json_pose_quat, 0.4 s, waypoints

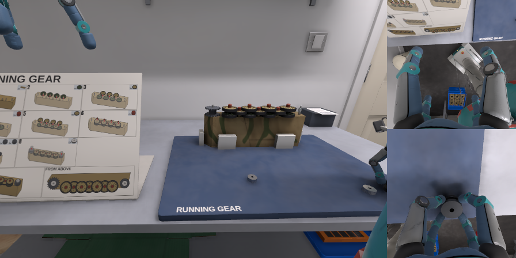R 44 -590 837, 0 -1 -100, -100 2 0, 38, tips 0 -25 124, 26 0 123, 0 27 123, -27 0 123. L 415 -52 1112, 0 0 -100, 0 -100 0, 126, tips 0 73 123, 73 0 123, 0 -73 123, -73 0 123. Base. Head -43 21. Camera 145 -63 1078, 68 -64 -36, -68 -73 0
{"right": {"position": [0.044, -0.590, 0.837], "rotation": [0.004, 0.699, -0.715, 0.002], "gripper": 0.038, "thumb": [0.000, -0.025, 0.124], "index": [0.026, 0.000, 0.123], "middle": [0.000, 0.027, 0.123], "ring": [-0.027, 0.000, 0.123]}, "left": {"position": [0.415, -0.052, 1.112], "rotation": [0.000, -1.000, 0.000, 0.001], "gripper": 0.126, "thumb": [0.000, 0.073, 0.123], "index": [0.073, 0.000, 0.123], "middle": [0.000, -0.073, 0.123], "ring": [-0.073, 0.000, 0.123]}, "base": [0.000, 0.000, 0.000], "head": [-0.749, 0.366]}

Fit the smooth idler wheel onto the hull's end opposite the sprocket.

{"right": {"position": [0.044, -0.590, 0.833], "rotation": [0.005, 0.699, -0.715, 0.002], "gripper": 0.032, "thumb": [0.000, -0.020, 0.123], "index": [0.023, 0.000, 0.123], "middle": [0.000, 0.022, 0.123], "ring": [-0.020, 0.000, 0.123]}}
